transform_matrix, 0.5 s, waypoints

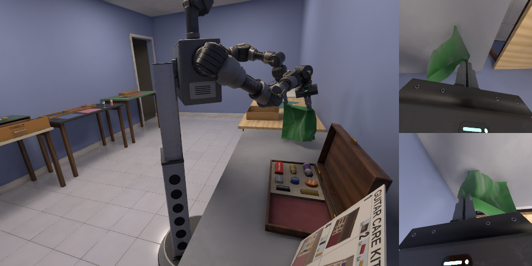R 706 -27 272, 29 0 -96, -75 63 -23, 3. L 685 167 272, 29 0 -96, 60 78 18, 2. Base. Camera -142 -1065 546, 17 93 -32, 98 -20 -6
right matrix: -0.599 -0.745 0.293 0.706 -0.779 0.626 0.000 -0.027 -0.184 -0.229 -0.956 0.272; gripper: 0.003
left matrix: -0.740 0.605 0.295 0.685 0.632 0.775 -0.004 0.167 -0.231 0.183 -0.956 0.272; gripper: 0.002
base: 0.000 0.000 0.000

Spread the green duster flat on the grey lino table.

right matrix: -0.600 -0.744 0.294 0.706 -0.779 0.627 0.000 -0.027 -0.184 -0.229 -0.956 0.272; gripper: 0.000
left matrix: -0.741 0.604 0.295 0.685 0.631 0.776 -0.004 0.167 -0.231 0.183 -0.955 0.272; gripper: 0.000
